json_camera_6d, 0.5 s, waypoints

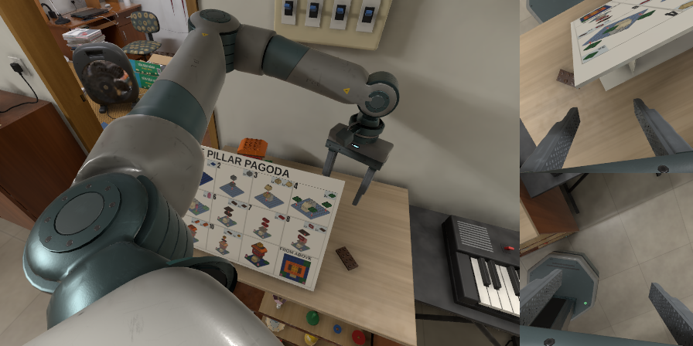R 479 316 196, 0 71 71, 61 56 -56, 128. L 207 46 644, -7 76 65, -78 -45 44, 80. Base. Head 52 45. Camera 1468, 0 -71 -71
{"right": {"position": [0.479, 0.316, 0.196], "rotation": [0.794, -0.430, 0.430, 0.609, 0.560, -0.562], "gripper": 0.128}, "left": {"position": [0.207, 0.046, 0.644], "rotation": [-0.628, 0.470, -0.621, -0.775, -0.450, 0.443], "gripper": 0.080}, "base": [0.000, 0.000, 0.000], "head": [0.916, 0.784]}

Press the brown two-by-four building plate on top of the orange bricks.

{"right": {"position": [0.479, 0.317, 0.196], "rotation": [0.793, -0.430, 0.431, 0.609, 0.561, -0.561], "gripper": 0.128}, "left": {"position": [0.246, 0.170, 0.638], "rotation": [-0.917, 0.188, -0.352, -0.385, -0.652, 0.653], "gripper": 0.083}, "base": [0.000, 0.000, 0.000], "head": [0.915, 0.783]}
